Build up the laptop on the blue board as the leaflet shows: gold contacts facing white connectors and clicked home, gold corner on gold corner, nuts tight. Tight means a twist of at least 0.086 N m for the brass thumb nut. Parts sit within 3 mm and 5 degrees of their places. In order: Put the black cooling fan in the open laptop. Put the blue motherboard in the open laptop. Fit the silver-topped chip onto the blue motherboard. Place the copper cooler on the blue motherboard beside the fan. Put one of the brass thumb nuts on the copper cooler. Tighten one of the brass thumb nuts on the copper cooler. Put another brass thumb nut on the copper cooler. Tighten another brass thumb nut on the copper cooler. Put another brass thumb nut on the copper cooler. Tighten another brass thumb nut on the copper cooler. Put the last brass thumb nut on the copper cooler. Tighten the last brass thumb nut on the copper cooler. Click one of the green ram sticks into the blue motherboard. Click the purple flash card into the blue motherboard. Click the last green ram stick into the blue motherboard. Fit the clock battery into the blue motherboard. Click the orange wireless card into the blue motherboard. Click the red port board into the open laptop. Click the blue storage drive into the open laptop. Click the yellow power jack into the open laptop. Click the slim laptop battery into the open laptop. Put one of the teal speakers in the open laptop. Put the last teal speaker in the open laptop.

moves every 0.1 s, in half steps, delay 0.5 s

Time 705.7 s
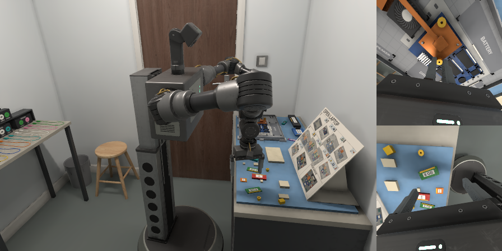C524 R559657464500600500400500490110e548552415 L615667630500600500541500409014e572576666

L500504498500622500500e505490495
L500504498500622500500
L500504498500622500500
L500504498500622500500
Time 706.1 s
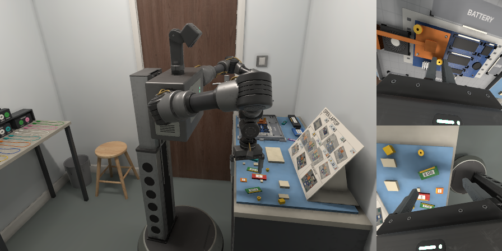C524 R558657464500600500400500490110e548552415 L615667630500600500465500406014e572575665

L498504499500620500500e503492495
L498504499500622500500
L498504499500622502500
L497504497500622502500
